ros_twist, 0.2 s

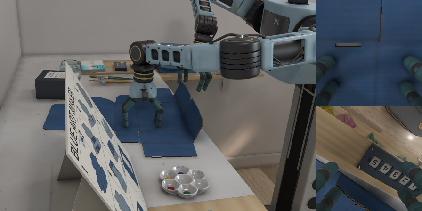R 334 -135 62, 14 1 -99, -64 76 -8, 75, tips 19 -45 131, 19 46 131, -19 45 131, -19 -46 131. L 539 98 16, 1 0 -100, 100 0 1, 84, tips 19 50 131, 19 -50 131, -19 -50 131, -19 50 131. Base. Camera 623 1107 486, -12 -92 -38, -99 11 5

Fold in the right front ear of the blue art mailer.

right_twist: {linear: {x: 0.084, y: -0.108, z: -0.064}, angular: {x: 0.13, y: -0.03, z: -0.95}}
right_gripper: {position: 0.075}
right_thumb: {thumb_x: 0.000, thumb_y: 0.000, thumb_z: 0.000}
right_index: {index_x: 0.000, index_y: 0.000, index_z: 0.000}
right_middle: {middle_x: 0.000, middle_y: 0.000, middle_z: 0.000}
right_ring: {ring_x: 0.000, ring_y: 0.000, ring_z: 0.000}
left_twist: {linear: {x: 0.000, y: 0.000, z: 0.000}, angular: {x: 0.00, y: 0.00, z: 0.00}}
left_gripper: {position: 0.088}
left_thumb: {thumb_x: 0.000, thumb_y: 0.000, thumb_z: 0.000}
left_index: {index_x: 0.000, index_y: 0.000, index_z: 0.000}
left_middle: {middle_x: 0.000, middle_y: 0.000, middle_z: 0.000}
left_ring: {ring_x: 0.000, ring_y: 0.000, ring_z: 0.000}
cmd_vel: {linear: {x: 0.000, y: 0.000}, angular: {z: 0.00}}
